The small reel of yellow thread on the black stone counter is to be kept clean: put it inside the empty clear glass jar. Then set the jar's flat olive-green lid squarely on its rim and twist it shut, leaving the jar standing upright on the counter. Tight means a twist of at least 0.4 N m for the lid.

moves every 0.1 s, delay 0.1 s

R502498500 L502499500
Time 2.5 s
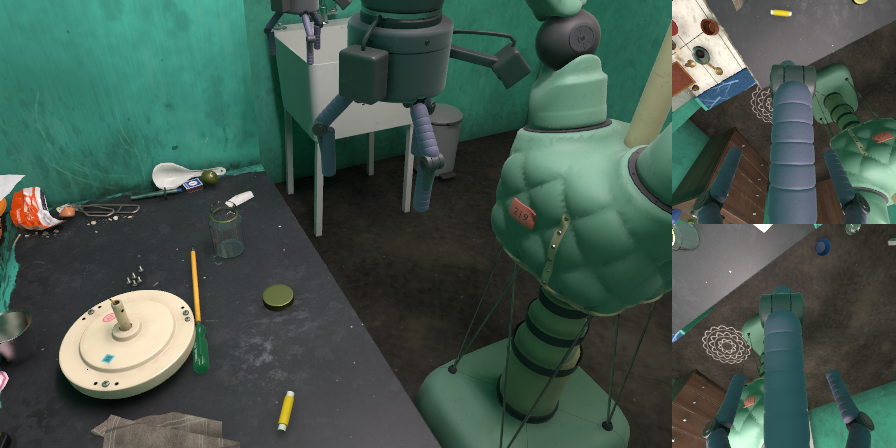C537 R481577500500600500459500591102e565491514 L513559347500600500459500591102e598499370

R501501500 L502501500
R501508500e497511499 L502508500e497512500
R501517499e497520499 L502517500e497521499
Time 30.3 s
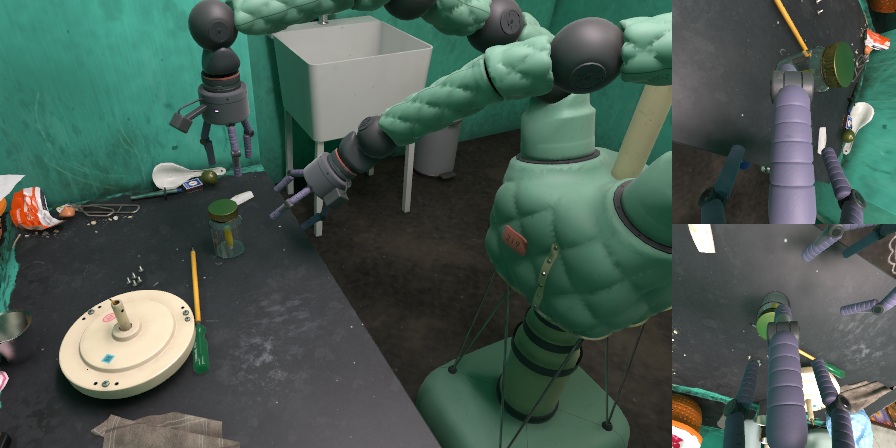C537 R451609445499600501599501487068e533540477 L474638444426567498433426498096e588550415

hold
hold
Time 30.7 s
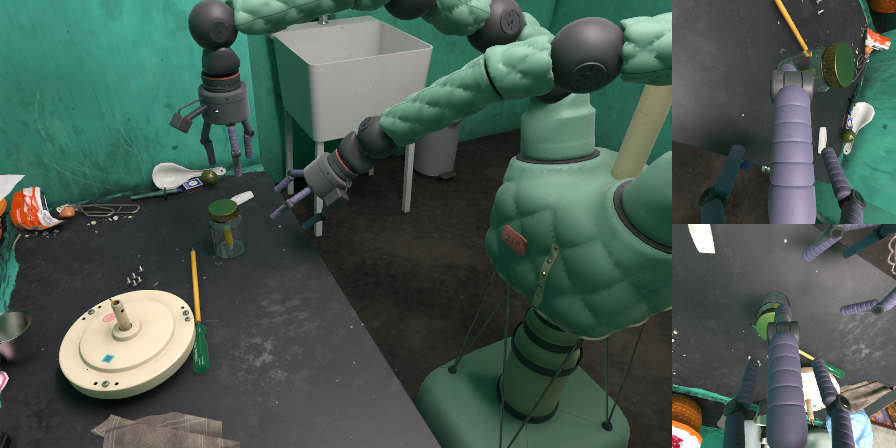C537 R451609445499600501599501487068e533540478 L474638444426567498433426498096e588550415

hold
hold
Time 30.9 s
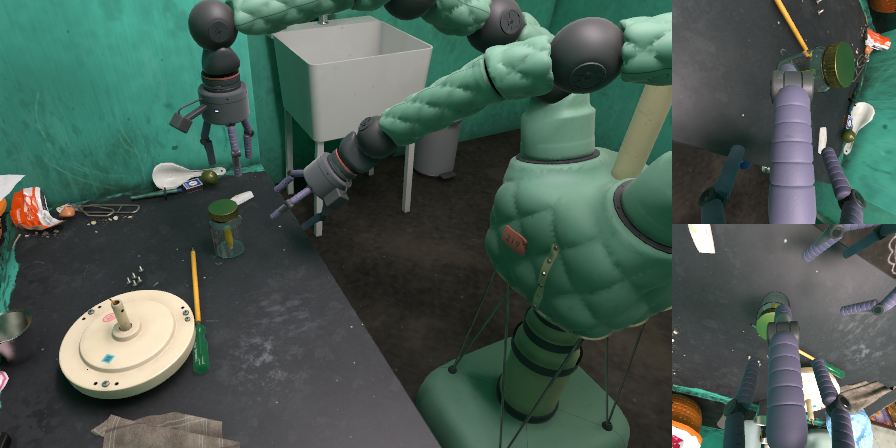C537 R451609445499600501599501487068e533540478 L474638444426567498433426498096e588550415

done
